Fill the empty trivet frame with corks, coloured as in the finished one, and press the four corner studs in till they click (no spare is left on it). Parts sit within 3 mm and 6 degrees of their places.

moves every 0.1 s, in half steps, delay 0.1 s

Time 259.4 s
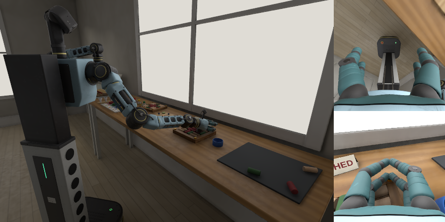C517 R575606512587530540541500409000t519494631i519507631m481505632r481493631e463572453 L382540556500600500598500480111t519566631i519434631m481434631r481566631e308500561

hold
R498516496t500503499i500495498m500494497
R498504496t500503499
R501494496
R498482496499502502500r500504498
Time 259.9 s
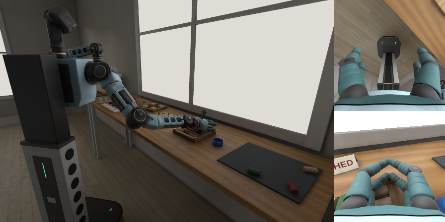C517 R575606512587530540541500409000t519494631i519507631m481506631r481493631e463572453 L382540556500600500598500480111t519566631i519434631m481434631r481566631e308500561

R498480496m500495498
Rt500503499
Rt500502499i500496498
hold
Rr500504498
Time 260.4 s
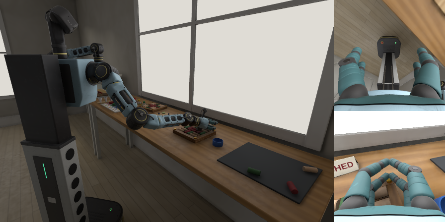C517 R575604511587531539541500409000t519494631i519507631m481506631r481493631e463572451 L383540556500600500598500480111t519566631i519434631m481434631r481566631e308500561

R498498499
R496486499t500498499i500500499m500500499r500500499
R494470498t500486501i500513501m500513501r500488501
R485446493499500502500t500477501i500523501m500524501r500478501e509474462
R475426491498500506500t500478500i500524500m500524500r500477500e511462443
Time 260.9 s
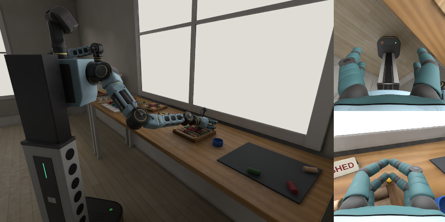C517 R575602511587531539541500409003t519490631i519509631m481508631r481490631e463571450 L383540556500600500598500480111t519566631i519434631m481434631r481566631e308500561

R449414484496500512500i500516499r500485499e506450424
R423410479494500518500t500495499i500507499r500493499e496444414
R398416475491500521500t500499500e485442411
R385426472489500524500m500501500e473452421
R376440471486500527500e459476438
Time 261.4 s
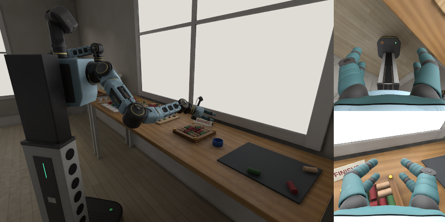C517 R564585508584540537540500408047t519468631i519531631m481531631r481469631e463561434 L383540556500600500598500480111t519566631i519434631m481434631r481566631e308500561

R373450468485498529500t500501500i500499500m500499500r500501500e446502459
R379462467486498527500e444514472
R390470469489500524500e447524487
R411480475491500521500e459520494
R433486482494500518500
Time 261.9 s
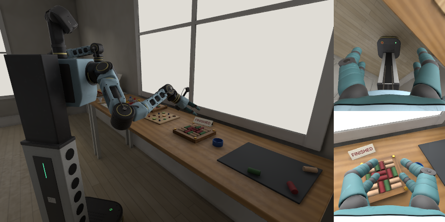C517 R538575501574559533541500409046t519469631i519531631m481531631r481469631e452560424 L383540556500600500598500480111t519566631i519434631m481434631r481566631e308500561

R459492488
hold
R492498497499500502500
R497498498
hold
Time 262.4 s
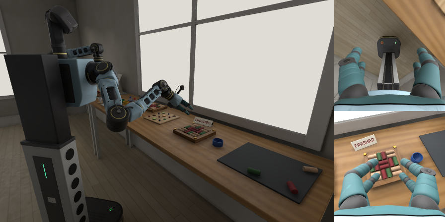C517 R529574499569565531541500409046t519469631i519531631m481531631r481469631e448562423 L383540556500600500598500480111t519566631i519434631m481434631r481566631e308500561

hold
hold
hold
hold
hold
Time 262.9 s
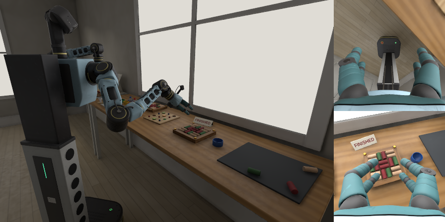C517 R529574499569565531541500409046t519469631i519531631m481531631r481469631e448562423 L383540556500600500598500480111t519566631i519434631m481434631r481566631e308500561

hold
hold
hold
hold
hold
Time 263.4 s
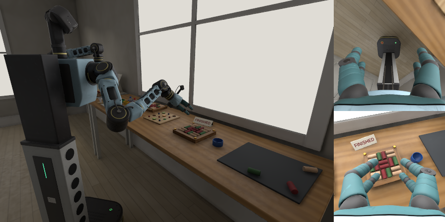C517 R529574499569565531541500409046t519469631i519531631m481531631r481469631e448562423 L383540556500600500598500480111t519566631i519434631m481434631r481566631e308500561

done
